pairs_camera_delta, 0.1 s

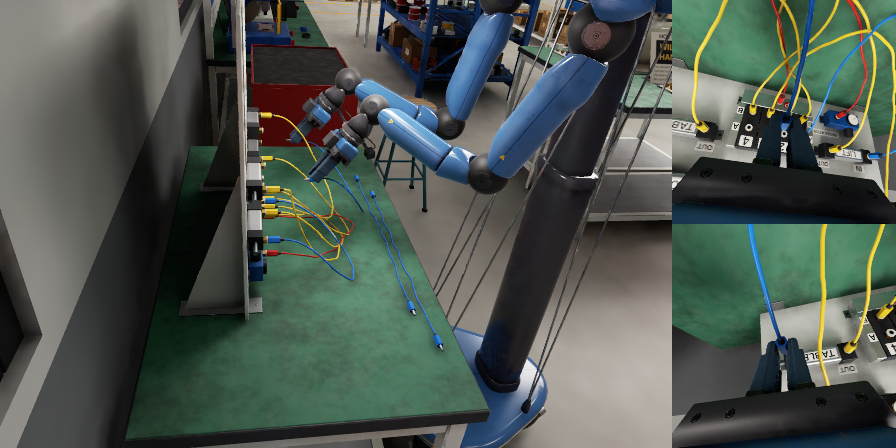R -119 -261 1503, -69 64 33, 11 54 -83, 13. L -52 -128 1312, -67 70 24, 26 53 -81, 13. Base. Camera 783, 7 -84 -54

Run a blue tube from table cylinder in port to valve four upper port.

R: position x=-26 y=+2 z=+2 rotation rx=+0.1 ry=-1.3 rz=-0.8 grip=-13 | L: position x=-46 y=-10 z=+28 rotation rx=+0.3 ry=+4.1 rz=+3.0 grip=-13 | base forward=+0 left=+0 turn_left=+0.0
